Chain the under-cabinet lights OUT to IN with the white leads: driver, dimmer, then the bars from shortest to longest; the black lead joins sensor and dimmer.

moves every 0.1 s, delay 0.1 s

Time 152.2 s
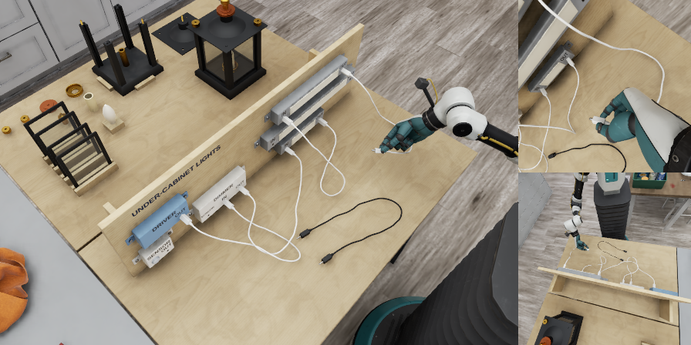C556 R587737432428547449496571571001t516536624i516559625m507545562r490543556l478542551e691717399

B507549479
B508555476
B509560474
B510564472
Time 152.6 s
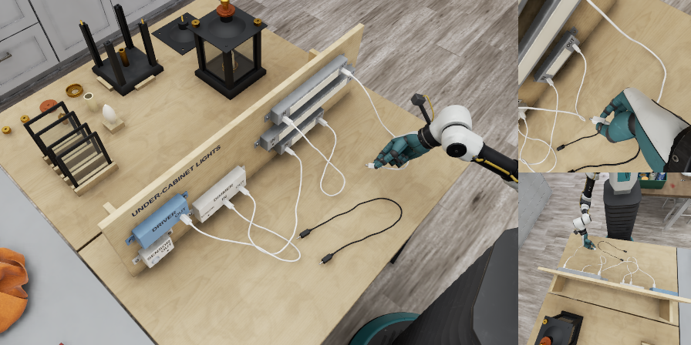C556 R580737417425547454501570571001t516536624i516559625m507545562r490543556l478542551e682717378

B511566471
B511566471
B510565472
B509561474
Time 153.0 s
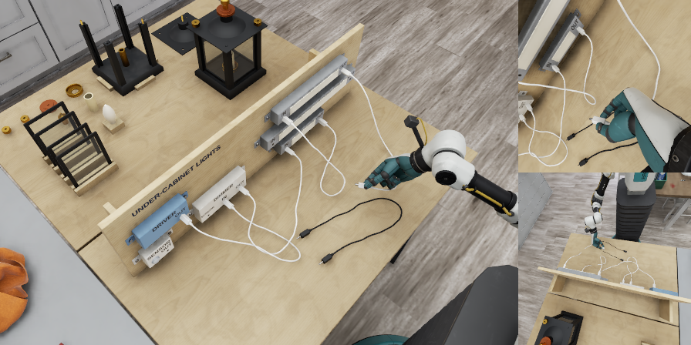C556 R570737400421548461507570571001t516536624i516559625m507545562r490543556l478542551e669716352

B509557476
B508550478
B506542481
B505534485
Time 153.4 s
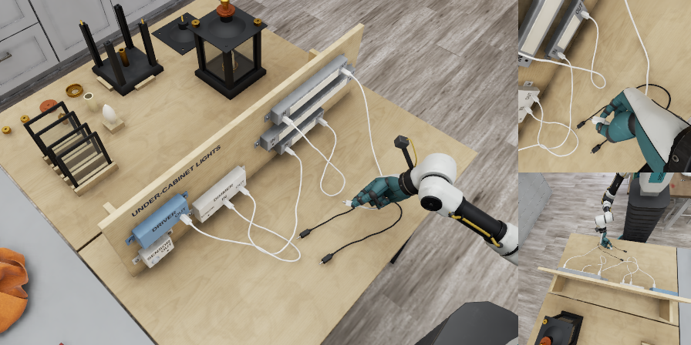C556 R562737388419548466512570570001t516536624i516559625m507545562r490543556l478542551e658716334

B503524490
B502514494
hold
hold
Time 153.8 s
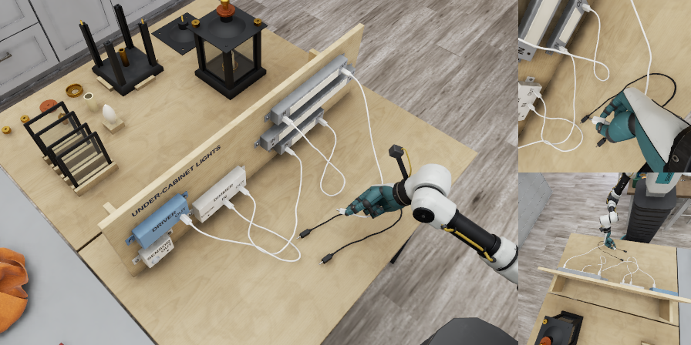C556 R559737384418548468514570570001t516536624i516559625m507545562r490543556l478542551e654716328

hold
hold
hold
hold
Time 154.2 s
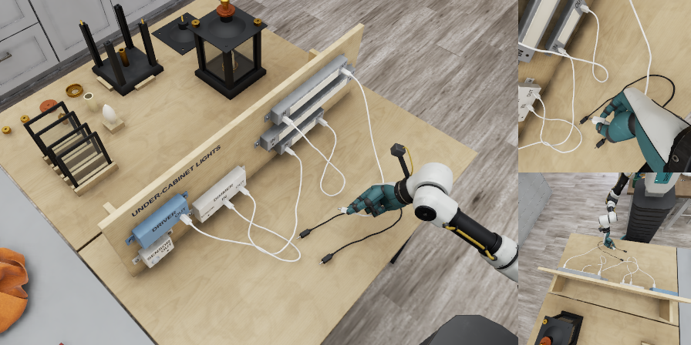C556 R559737384418547468513570570001t516536624i516559625m507545562r490543556l478542551e654716328

hold
hold
hold
R494497505500503500500
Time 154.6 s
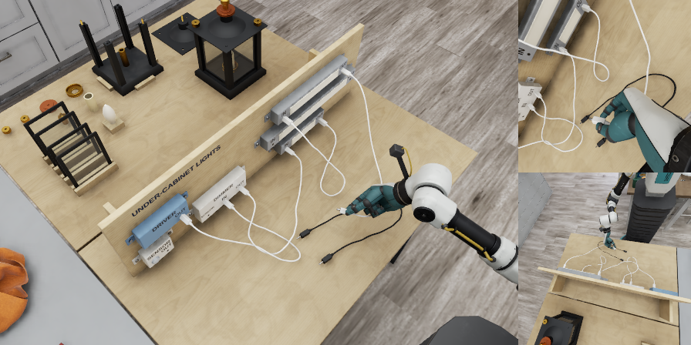C556 R559737384418547468513570570001t516536624i516559625m507545562r490543556l478542551e654716328

R488494510499507500500
R481491516498512501500t502509497
R477490522497516501500
R472489527496518501500
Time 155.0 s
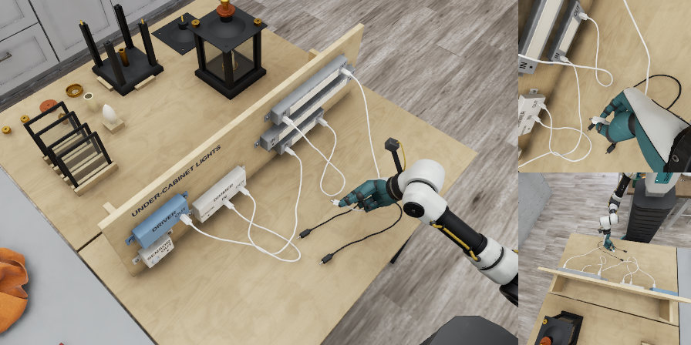C556 R551733393413545482525573564001t517536624i516559625m507545562r490543556l478542551e640720327

R470488531495517501500
R468488533494515501500t502512497i502488496
R466489534494513500500t501509498i501490497
R463491535494510499500t501512497i502488496
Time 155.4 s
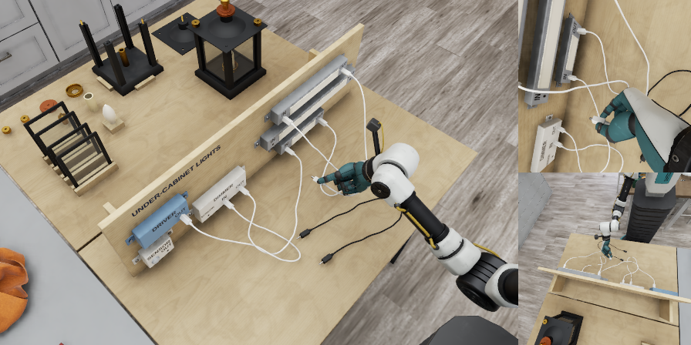C556 R539730406410544495535578552001t517536625i516559625m507545562r490543556l478542551e618718333

R463493536495508499500t501514495i502486495
R466496533496506499500t502516494i503484494
R470498528497504499500t502518493i503482492
R477499521t501522491i504479491
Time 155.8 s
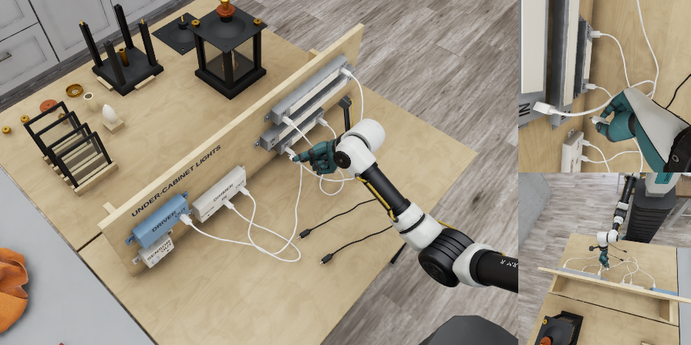C556 R524729421411545500540581543001t517536624i516559625m507545562r490543556l478542551e598707342

R484500515500501500500t501523491i504478491
R490500509
R494499504t501519493i501481493
R497499501t501512496i500487495
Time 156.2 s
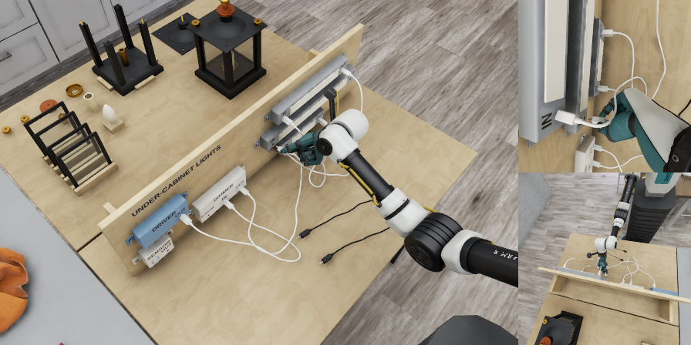C556 R519729426411545500541581542000t515537624i517559626m507545562r490543556l478542551e593701345

Rt501510497i500489496
hold
hold
hold
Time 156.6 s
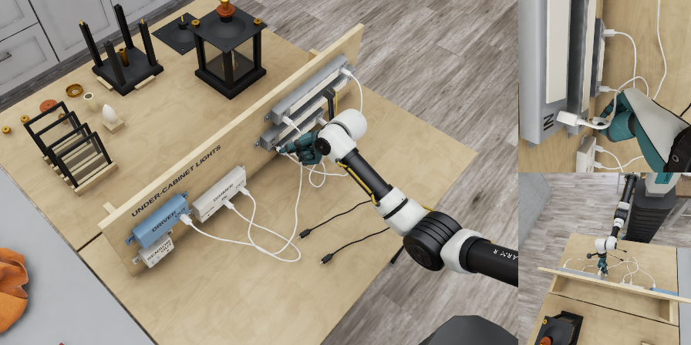C556 R518729426411545501541581542001t514536624i516559625m507545562r490543556l478542551e592701345

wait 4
R500497498
hold
hold
R501498498
hold
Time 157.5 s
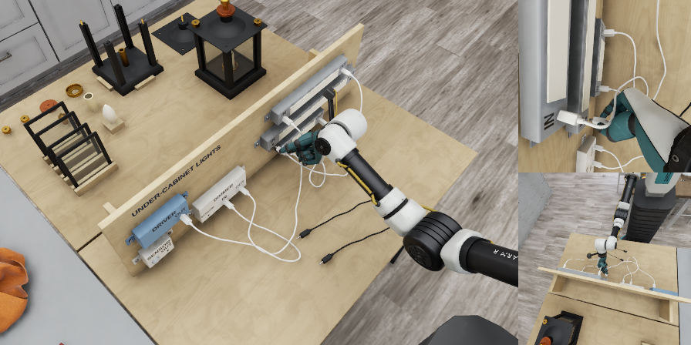C556 R518729426411545501541581542001t514536624i516559625m507545562r490543556l478542551e592701345

R500498499499500499500
R498497499498503497500
R496496500497506496500
R495497501498505497500
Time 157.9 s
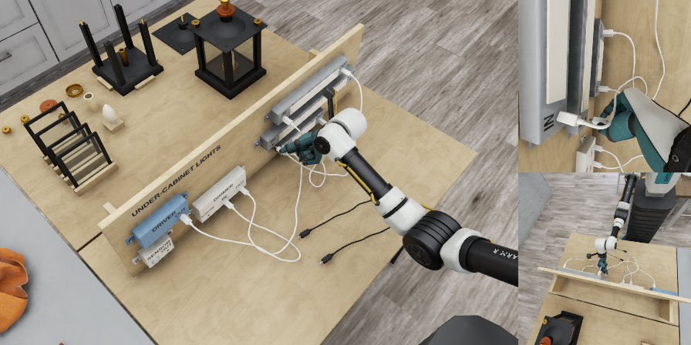C556 R518729426412547502544581540001t514536624i516559625m507545562r490543556l478542551e590700346

R495497503
R495497503
R494495503t502512496i502488496
R495496501t502514495i502485495
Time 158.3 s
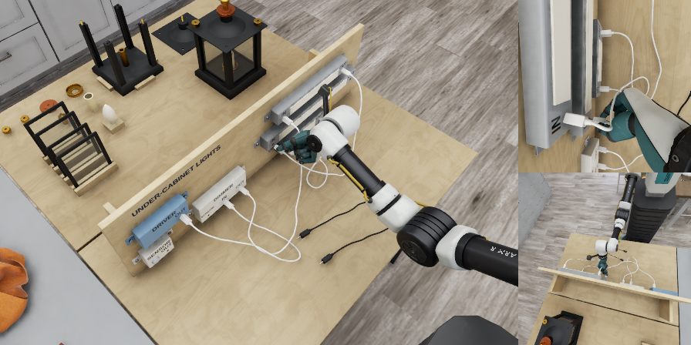C556 R516729428413548504547580537001t514537624i516559625m507545562r490543556l478542551e588697347

Rt503516494i503483494
Rt503518494i503481493
Rt504520492i504478491
R497496500t504522491i504476490
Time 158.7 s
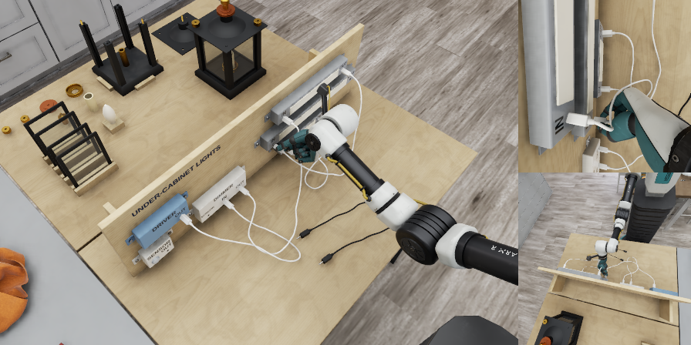C556 R516729428413549504547580537000t513538624i515560626m507545562r490543556l478542551e587696347

hold
Ri503476490
hold
hold
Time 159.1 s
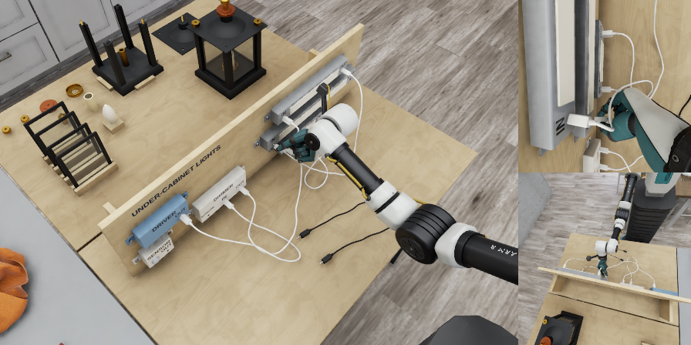C556 R516729429413549505547580537000t510540623i520560626m507545562r490543556l478542551e587696347

hold
hold
hold
hold
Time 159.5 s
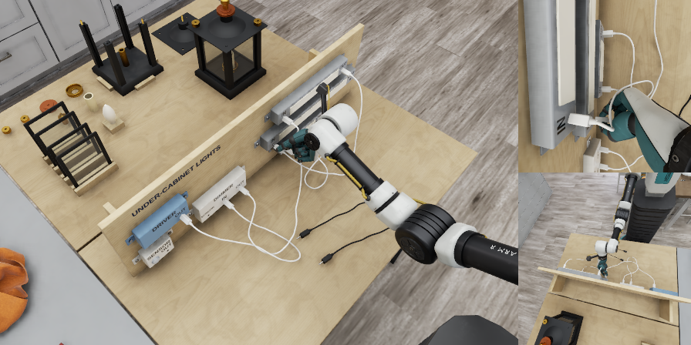C556 R516729429413549505547580537000t510540623i518560626m507545562r490543556l478542551e587696347

hold
hold
hold
hold
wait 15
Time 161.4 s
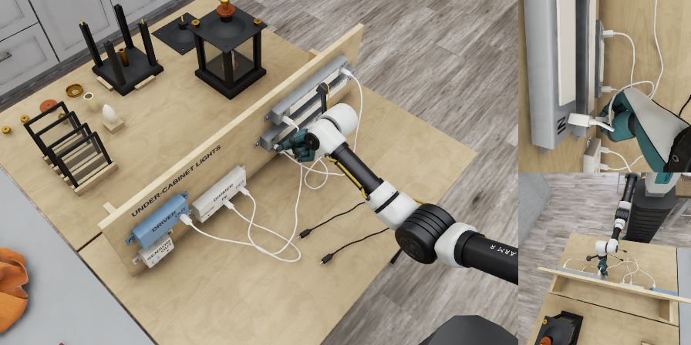C556 R516729429413549505547580537000t510540623i518560626m507545562r490543556l478542551e587696347

hold
hold
hold
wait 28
R496494498t508524490i503472487m500500501
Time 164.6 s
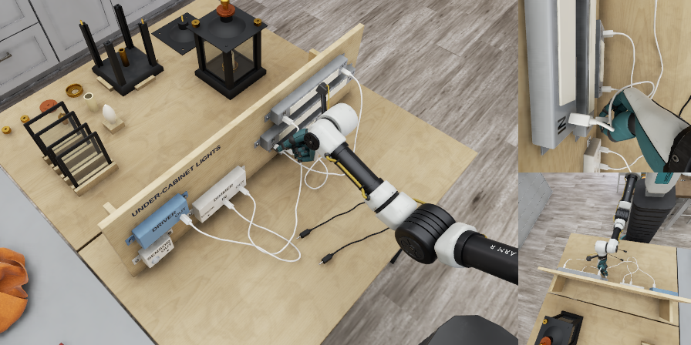C556 R516729429413549505547580537000t509540623i518560626m507545562r490543556l478542551e587696347

R493492498t510532484i505464480
R492492499t510533483i506463479
R491493500
R490492500
